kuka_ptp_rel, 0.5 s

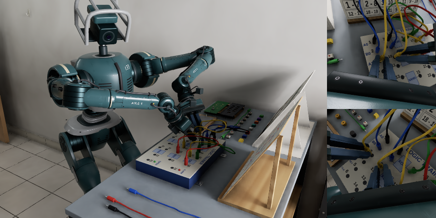R joints 101 18 -105 89 106 -42 -9, 506 83 72, 16 58 -80, 97 -25 1, 11. L joints 110 49 -114 128 52 -61 79, 488 144 84, 66 -14 -73, -22 -98 -1, 11. Torso joints 267. Base. Camera 1209 -728 600, -68 64 -36, 68 73 0

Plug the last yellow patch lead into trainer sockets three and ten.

R: PTP_REL {A1 -0.03, A2 0.03, A3 0.00, A4 0.05, A5 -0.05, A6 0.09, A7 0.01}
R: GRIP(0.4)
L: PTP_REL {A1 -0.62, A2 -0.17, A3 -0.09, A4 -0.03, A5 -0.80, A6 0.02, A7 0.45}
L: GRIP(0.2)
